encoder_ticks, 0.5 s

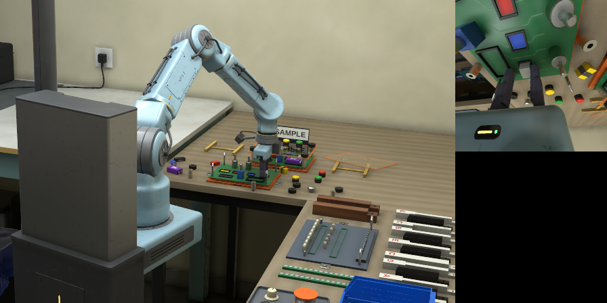R joints -17 56 -35 91 26 54 26, 626 -47 36, 0 0 -100, 97 25 0, 28. Torso joints 576. Base. Camera -1338 -1069 775, 82 48 -30, 52 -85 4
1856,2681,1649,3087,2348,2663,2342,28,576,0,0,2048

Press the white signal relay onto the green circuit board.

1853,2669,1641,3081,2329,2685,2346,35,576,0,0,2048
